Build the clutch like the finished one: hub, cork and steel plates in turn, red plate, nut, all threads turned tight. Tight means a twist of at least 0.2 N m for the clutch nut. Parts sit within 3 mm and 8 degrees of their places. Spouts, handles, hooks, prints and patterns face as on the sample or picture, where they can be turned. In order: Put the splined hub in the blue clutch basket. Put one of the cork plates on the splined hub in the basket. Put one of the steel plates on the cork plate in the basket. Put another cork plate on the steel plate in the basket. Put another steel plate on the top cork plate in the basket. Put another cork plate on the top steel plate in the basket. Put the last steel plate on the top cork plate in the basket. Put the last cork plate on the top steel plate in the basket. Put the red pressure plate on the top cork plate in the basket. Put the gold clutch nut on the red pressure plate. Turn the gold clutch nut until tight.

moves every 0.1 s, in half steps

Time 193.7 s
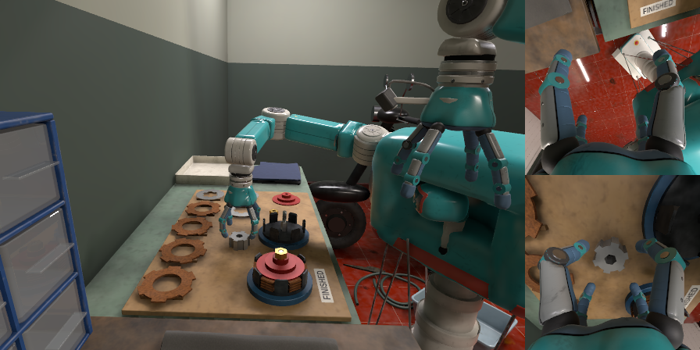C517 R487595439499600500566500425083t500452624i548500623m500548623r452500623e512534506 L562529349499600500451500587126t500573623i573500623m500427623r427500623e607496296

R498518506
R498524506t500504500i495500500m500495500r505500500
R500522504t500504500i495500500m500495500r505500500
R501518503t500505500i495500500m500495500r505500500
R502512501t500505500i495500500m500495500r505500500
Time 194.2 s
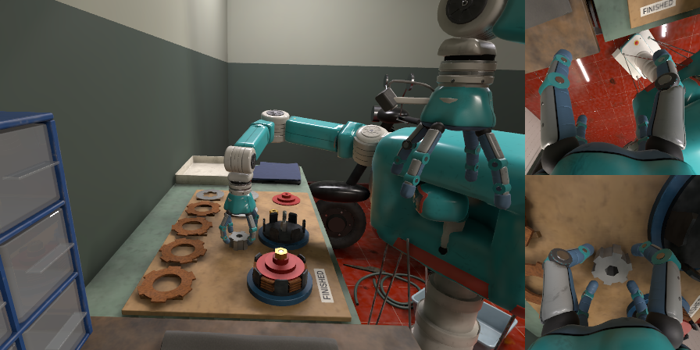C517 R487600440500600500566500425070t500458624i542500623m500542623r458500623e512536507 L562529349499600500451500587126t500573623i573500623m500427623r427500623e608496296

R501508498t500506500i495500500m500495500r505500500
Rt500506500i495500500m500495500r505500500
R502498501t500506500i495500500m500495500r505500500
Rt500506500i495500500m500495500r505500500
Rt500501500i495500500m500495500r505500500
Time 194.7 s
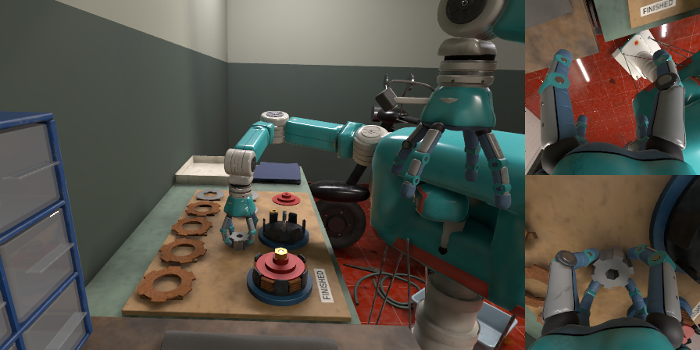C517 R487602440499600500566501425055t500467624i534500623m500535623r466500623e512537507 L562529349499600500451500587126t500573623i573500623m500427623r427500623e608496296

Rt500500499i495500500m500499500r505500500
Ri495500500r505500500
Ri495500500r505500500 L502496501
Ri495500500r501500500
Ri499500500r501500500
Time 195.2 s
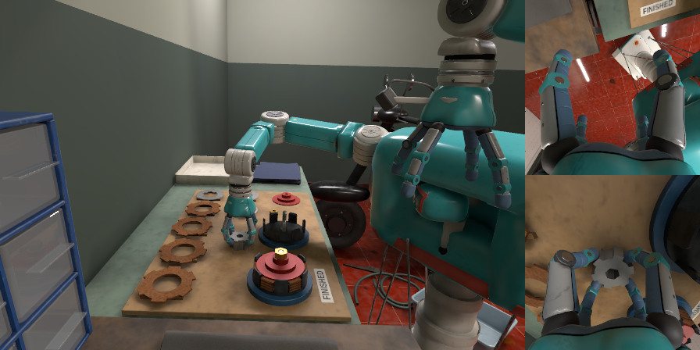C517 R487602440499600500566501425056t500466623i529500624m500535624r470500624e512537507 L562529349499600500451500587126t500573623i573500623m500427623r427500623e608496296

Rt500514496i481500492m500479493r520500492
Rt500526489i466500480m500463482r537500480
Rt500534482i456500468m500454470r545500467
R500488500i458500469r544500468
R500478500t500531483m500454470
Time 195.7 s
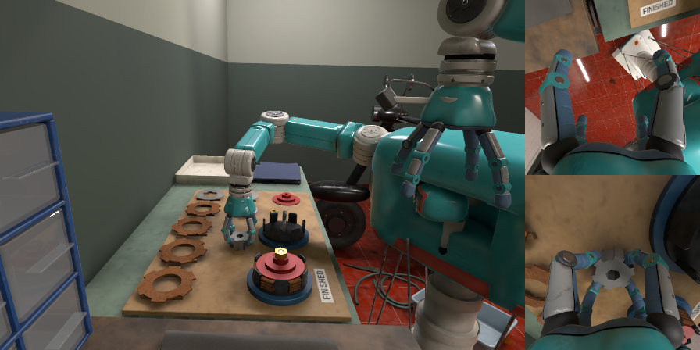C517 R487602440500600500566501425050t500470622i526500622m500534623r473500623e512536507 L562529349499600500451500587126t500573623i573500623m500427623r427500623e608496296

R502460501i459500470m500454471
R503442502501496498500t500530484
R510422504500490500500
R519412507500484500500
R541420517500480500500
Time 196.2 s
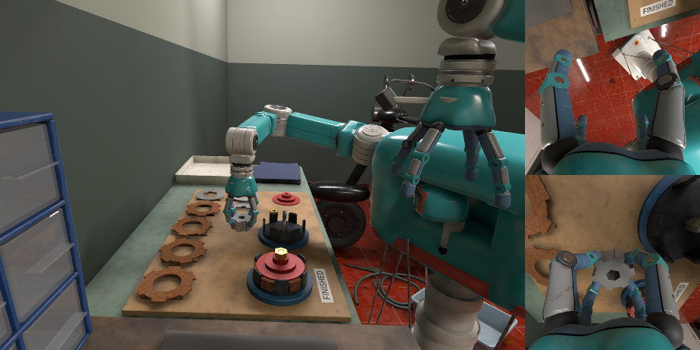C517 R489586441500600500571500429050t500470622i526500622m500534623r473500623e514530508 L562529349500600500451500587126t500573623i573500623m500427623r427500623e608496296

R563438524500478500500
R579464532500476500500e539466544
R589484535500476500500
R587494534498480499500
R580498530498482499500
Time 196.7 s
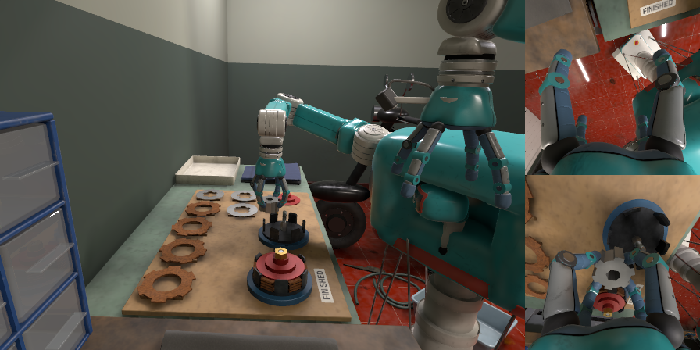C517 R507578448499600500583501444050t500470622i526500622m500534623r473500623e524522519 L562529349500600500451500587126t500573623i573500623m500427623r427500623e607496296

R563500524501488498500i459501470m500454470r543501468
R546500517501494498500i459501470r543501468
R527502510i459502470r543502468
R513504506i459502470r543502468
R503504502i459502470r543502468
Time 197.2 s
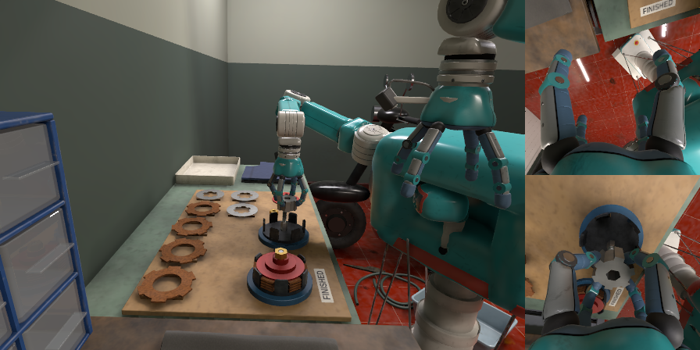C517 R519579453500600500587500451050t500470622i526500622m500534623r473500622e529521524 L562529349499600500451500587126t500573623i573500623m500427623r427500623e607496296

Ri459502470r543502468
Ri459502470r543502468
Ri459502470r543502468
Ri459502470r543502468
Ri459502470m499454470r543502468
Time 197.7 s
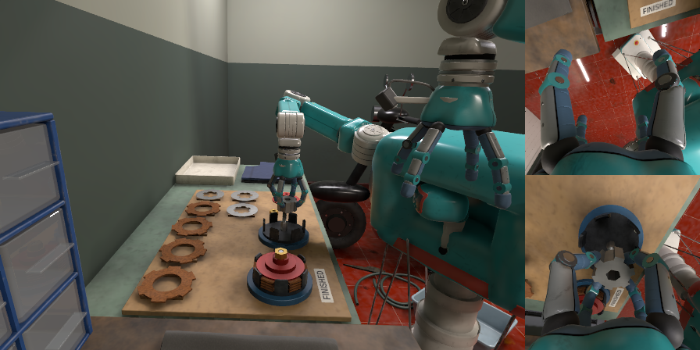C517 R519580453500600500587500450050t500470622i526500622m500534623r473500622e529521524 L562529349499600500451500587126t500573623i573500623m500427623r427500623e608496296

Ri459502470m499454470r543502468
Ri459503470m499454470r543503468
Ri459503470m499454470r543503468
Ri459503470m499454470r543503468
Ri459503470m499454470r543503468
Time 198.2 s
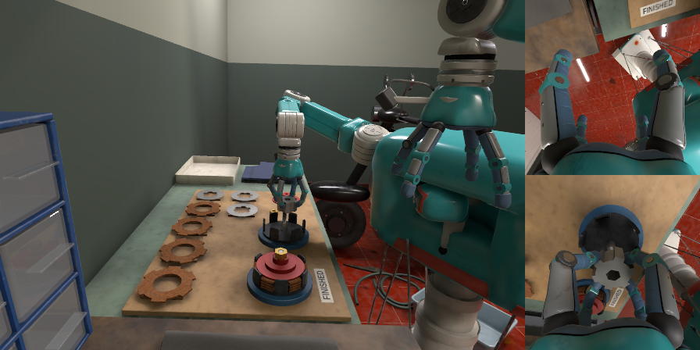C517 R519580453500600500587500450050t500470622i526500622m500534623r473500622e529521524 L562529349499600500451500587126t500573623i573500623m500427623r427500623e608496296

Ri459503470m499454470r543503468
R502494501i459503471m499454470r543503469
Rt500529485i459503471m499454470r543503469
Ri459503470m499454470r543503468
Ri459503470m499454470r543503468
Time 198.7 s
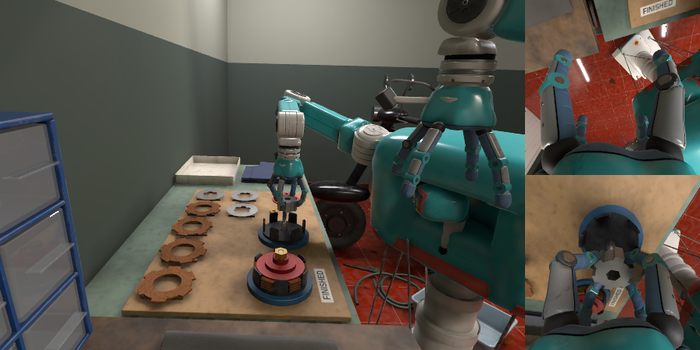C517 R519580453500600500587500450050t500470622i526500622m500534623r473500622e529521524 L562529349499600500451500587126t500573623i573500623m500427623r427500623e608496296

Ri459503470m499454470r543503468
Ri459503471m499454470r543503468
Ri459503471m499454470r543503468
R498498503499498502500i459503471m499454470r543503468
R494500506497498501500i459504471m499454470r543503468
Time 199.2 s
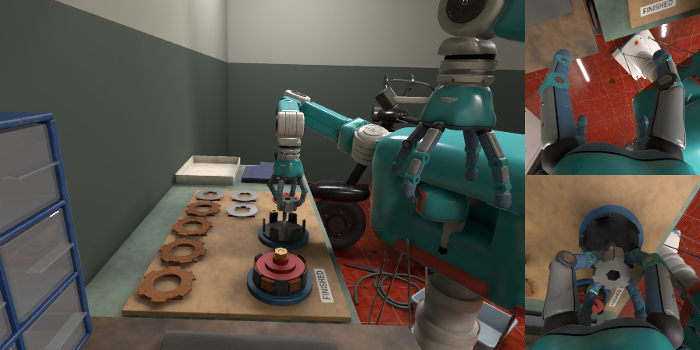C517 R519580453500600500587500451050t500470622i526500622m500534623r473500622e529521524 L562529349499600500451500587126t500573623i573500623m500427623r427500623e608496296

R496504507i459504471m499454470r543503468
R498506503i459504471m499454470r543504468
R499508502i459504471m499454470r543504468
R500512500i459504471m499454470r543504468
R502518501i459504471m499454470r543504468
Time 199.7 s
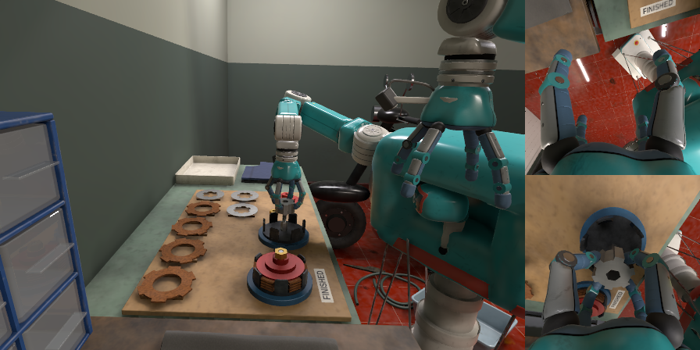C517 R518582454500600499587500451050t500470622i526500622m500534623r473500622e530521525 L562529349499600500451500587126t500573623i573500623m500427623r427500623e608496296

R502522501i459504471m499454470r543504468
R502522501t500528486i459504471m499454470r543504468
R502522501i459504471m499454470r543504468
R502522501i459504471m499454470r543504468
R502522501i459504471m499454470r543504468
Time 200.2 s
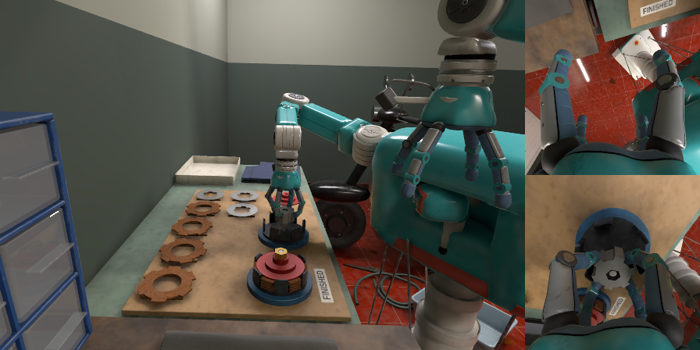C517 R518589454500600499587500451050t500470622i526500622m500534623r473500622e528523525 L562529349499600500451500587126t500573623i573500623m500427623r427500623e608496296

R502522501i459504471m499454470r543504468
R502522501i459504471m499454470r543504468
R502522501i459504471m499454470r543504468
R502518501i459504471m499454469r543504467
R502512501i460504471m499454469r543504467
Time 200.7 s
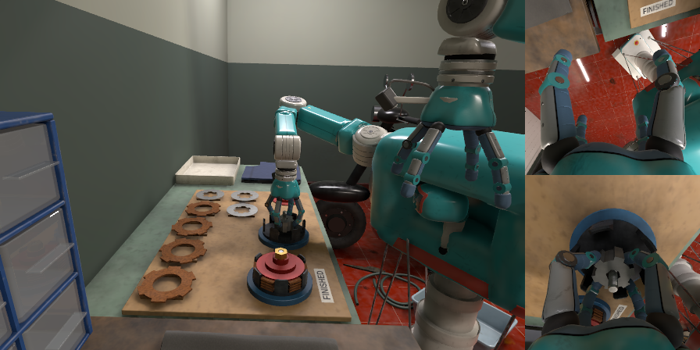C517 R518596454500600499587500451050t500470622i526500622m500534623r473500622e527526524 L562529349499600500451500587126t500573623i573500623m500427623r427500623e608496296

R502506501i460505471m499454469r543504467
R502502501i459505471m499454469r543504467
Ri459505471m499454469r543504467
Ri460505471m499453469r542505469
Rt500526487i460505471m499453469r541505470
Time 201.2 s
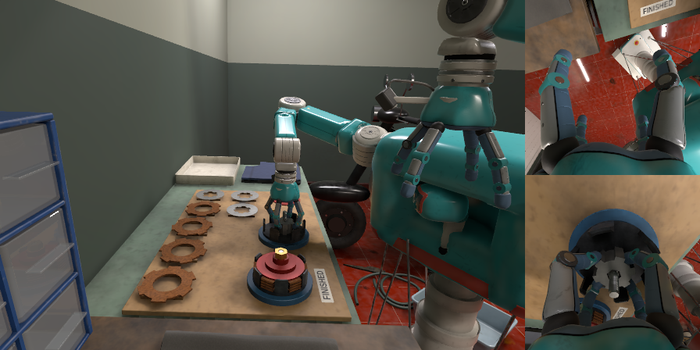C517 R518597454500600499587500451050t500471622i525500622m500535623r474500622e527526524 L562529349499600500451500587126t500573623i573500623m500427623r427500623e608496296

Ri460505471m499453469r541505470
Ri460505471m499453469r541505470
Ri460505471m499453469r541505470
Ri460505471m499453469r541505470
Rt500514495i476502489m499472489r524502489
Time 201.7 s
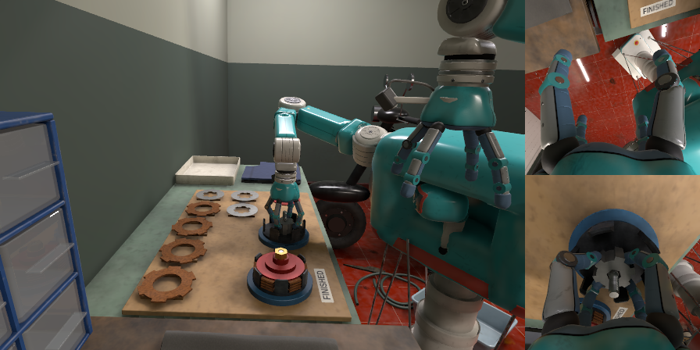C517 R518597454500600499587500451050t500471622i525500622m500535623r474500622e527526524 L562529349499600500451500587126t500573623i573500623m500427623r427500623e608496296

Rt500501500i499500500m500499500r501500500
R503494502t500499500i501500500m500501500r499500500
Rt500497500i502500500m500502500r498500500
R503488499t500497500i503500500m500503500r498500500
R503482499t500492500i512500500m500507500r490500500
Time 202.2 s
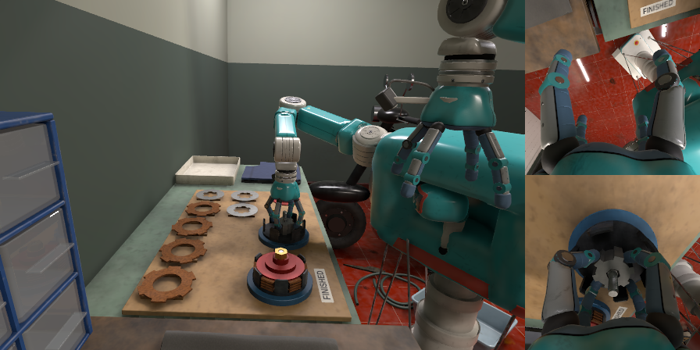C517 R518596454500600499587500451057t500467622i528500623m500538623r470500623e527526524 L562529349499600500451500587126t500573623i573500623m500427623r427500623e608496296

R500468500t500483501i524500500m500515500r479500500
R497450501t500476501i527500500m500521500r473500500
R481442493500502500500t500472501i529500500m500526500r471500500
R454448483500508500500t500476501i526500500m500523500r474500500
R427464473500516500500t500485500m500515499
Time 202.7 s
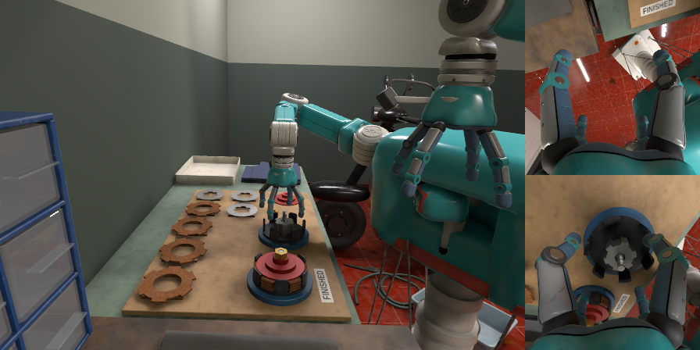C517 R515586453500600499587500450110t500439624i559500624m500562624r441500624e527523523 L563529349499600500451500587126t500573623i573500623m500427623r427500623e608496296

R410484466500524500500t500492499e456514458
R402496464500528500500e453516451
R401498463502530501500
R402498464502530501500
R402498461502530501500
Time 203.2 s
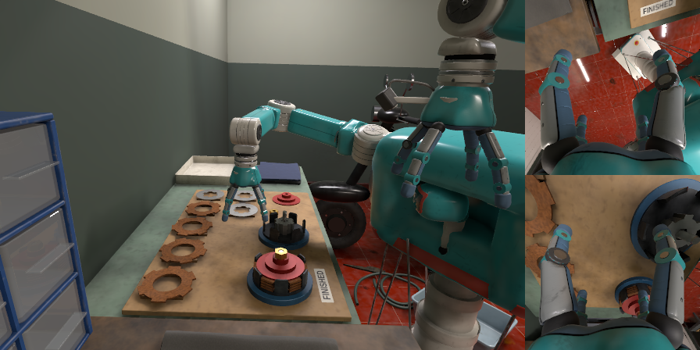C517 R491583443500600499573499431126t500427623i573500623m500573623r428500623e515528510 L562529349499600500451500587126t500573623i573500623m500427623r427500623e608496296

R401498463501530503500
R402498464501530503500
R404502465499530502500
R404510465499530502500e469514419
R413528468501528503500
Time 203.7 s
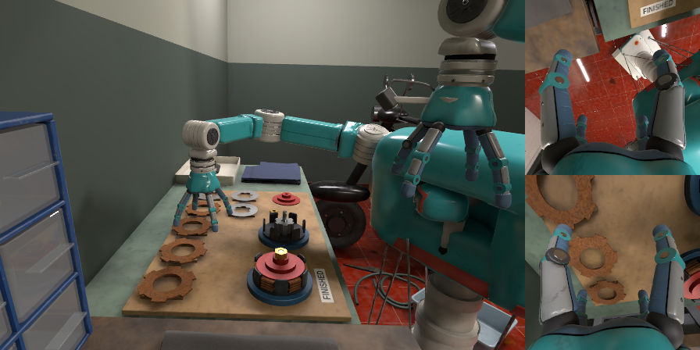C517 R462584432501600499549499413126t500427623i573500623m500573623r428500623e505533490 L562529349499600500451500587126t500573623i573500623m500427623r427500623e608496296

R431550475501524503500
R456562484502518501500
R478558493
R494542498499504502500
R499524502
